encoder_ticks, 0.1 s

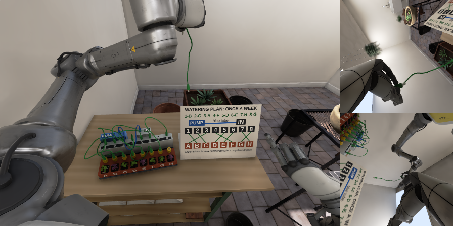R joints -6 37 -11 126 -54 22 31, 504 -180 354, 95 30 -2, -25 84 48, 74, tips 9 -10 133, 16 112 134, 7 47 80, -11 43 71. L joints 72 58 -38 136 29 -96 -5, 628 211 625, 78 54 -31, -59 80 -8, 0, tips 18 -39 122, 19 -61 124, 7 -49 67, -11 -47 60. Torso joints 810. Base. Head 24 42. Camera 131 34 715, 68 30 -67, 41 -91 0
1977,2467,1927,3480,1435,2302,2400,74,9,-10,133,16,112,134,7,47,80,-11,43,71,2863,2703,1616,3593,2375,960,1996,0,18,-39,122,19,-61,124,7,-49,67,-11,-47,60,810,0,0,2048,2322,2525

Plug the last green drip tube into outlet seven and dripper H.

1977,2467,1927,3480,1435,2302,2400,74,8,-10,133,16,112,134,7,47,79,-11,43,71,2864,2703,1616,3593,2375,960,1996,0,20,-52,117,21,-49,117,7,-49,68,-11,-47,60,810,0,0,2048,2321,2525
